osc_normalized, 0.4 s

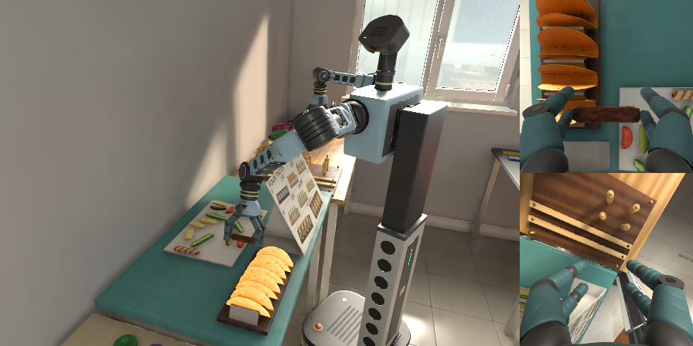R 454 -199 1148, 0 0 -100, -67 -74 0, 53, tips 19 -35 131, 19 35 131, -19 35 131, -19 -35 131. L 194 558 956, -13 30 -94, 91 40 1, 89, tips 19 54 132, 19 -51 132, -19 -56 132, -19 57 131. Base. Camera -494 1212 1629, 62 -66 -42, -72 -69 1

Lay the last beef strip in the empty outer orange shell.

[0.000, -0.002, -0.001, 0.000, 0.000, 0.000, 0.04, 0.000, 0.000, 0.000, 0.000, 0.000, 0.000, 0.000, 0.000, 0.000, 0.000, 0.000, 0.000, -0.318, -0.173, -0.032, -0.012, -0.009, -0.005, -0.60, 0.000, 0.000, 0.000, 0.000, 0.000, 0.000, 0.000, 0.000, 0.000, 0.000, 0.000, 0.000, 0.000, 0.000, 0.000]
